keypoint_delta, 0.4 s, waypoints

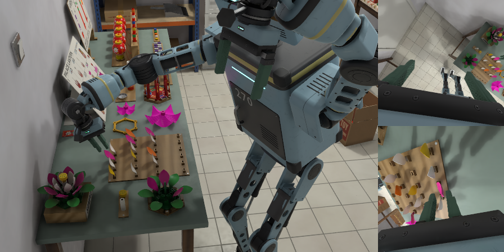R -346 1000 1237, 39 92 5, -91 39 -13, 22. L 97 396 705, -18 98 -11, -52 0 85, 110. Base. Camera 1084, 0 59 81, 100 0 0

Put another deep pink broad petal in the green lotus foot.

R510523501498502499498501499 L500500500 B500500500
